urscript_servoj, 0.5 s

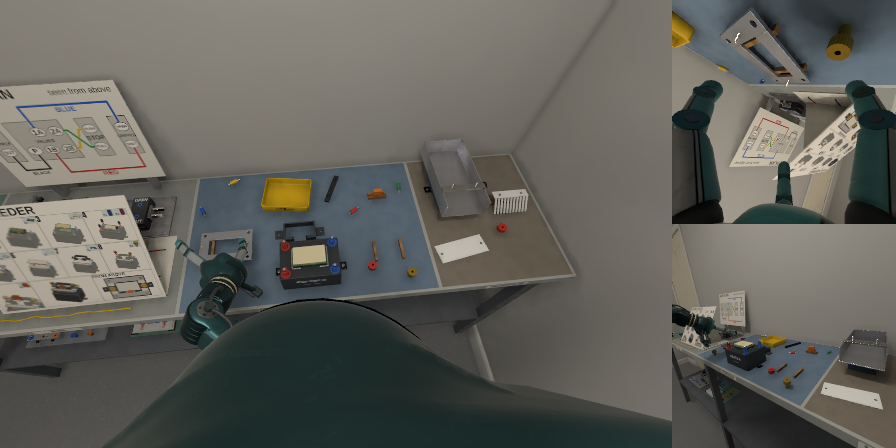R joints -47 -3 104 -54 -72 -46, 463 244 981, 69 44 -57, -49 87 7, 148, tips 0 -84 153, 73 42 153, -73 42 152. Torso joints 809. Base. Camera 90 -11 1689, 51 -8 -85, -16 -99 0
servoj([-0.8155, -0.0493, 1.8188, -0.9372, -1.2593, -0.8004])
rq_move(0)
set_thumb([0.000, -0.084, 0.153])
set_index([0.073, 0.042, 0.153])
set_middle([-0.073, 0.042, 0.152])
set_torso([0.809])
set_base([0.000, 0.000, 0.0000])

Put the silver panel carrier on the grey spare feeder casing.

servoj([-0.8336, -0.0622, 1.8404, -0.9480, -1.2748, -0.7943])
set_index([0.073, 0.043, 0.152])
set_middle([-0.073, 0.043, 0.152])
set_base([0.099, 0.000, -0.0035])
